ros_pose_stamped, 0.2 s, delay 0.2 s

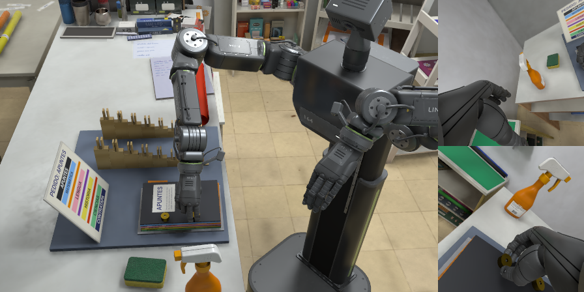R 558 -69 62, 0 0 -100, 70 71 0, 13, tips 12 27 104, 20 54 105, 5 52 105, -8 34 52, -17 33 47. L 443 222 306, 0 0 -100, -100 0 0, 81, tips 13 10 103, 18 -89 104, 3 -90 105, -11 -90 102, -24 -88 86. Base. Camera 1038 564 990, -50 -56 -66, -75 66 1
right_pose: {position: {x: 0.5581, y: -0.0691, z: 0.0619}, orientation: {x: -0.378, y: -0.926, z: -0.001, w: 0.003}}
right_gripper: {position: 0.0129}
right_thumb: {thumb_x: 0.0117, thumb_y: 0.0275, thumb_z: 0.1037}
right_index: {index_x: 0.0201, index_y: 0.0544, index_z: 0.1048}
right_middle: {middle_x: 0.0053, middle_y: 0.0516, middle_z: 0.1047}
right_ring: {ring_x: -0.0078, ring_y: 0.0338, ring_z: 0.0523}
right_little: {little_x: -0.0172, little_y: 0.0329, little_z: 0.0474}
left_pose: {position: {x: 0.4435, y: 0.2218, z: 0.3060}, orientation: {x: 0.707, y: -0.707, z: 0.000, w: 0.001}}
left_gripper: {position: 0.0806}
left_thumb: {thumb_x: 0.0126, thumb_y: 0.0103, thumb_z: 0.1033}
left_index: {index_x: 0.0178, index_y: -0.0890, index_z: 0.1043}
left_middle: {middle_x: 0.0034, middle_y: -0.0895, middle_z: 0.1052}
left_ring: {ring_x: -0.0106, ring_y: -0.0901, ring_z: 0.1021}
left_little: {little_x: -0.0237, little_y: -0.0879, little_z: 0.0857}
base: {forward: 0.0000, left: 0.0000, turn_left: 0.000}

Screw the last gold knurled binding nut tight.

right_pose: {position: {x: 0.5577, y: -0.0692, z: 0.0615}, orientation: {x: -0.509, y: -0.861, z: 0.002, w: 0.001}}
right_gripper: {position: 0.0000}
right_thumb: {thumb_x: 0.0168, thumb_y: 0.0510, thumb_z: 0.0936}
right_index: {index_x: 0.0179, index_y: 0.0413, index_z: 0.1010}
right_middle: {middle_x: 0.0047, middle_y: 0.0414, middle_z: 0.1003}
right_ring: {ring_x: -0.0080, ring_y: 0.0338, ring_z: 0.0495}
right_little: {little_x: -0.0172, little_y: 0.0329, little_z: 0.0454}
left_pose: {position: {x: 0.4435, y: 0.2221, z: 0.3059}, orientation: {x: 0.707, y: -0.707, z: 0.000, w: 0.001}}
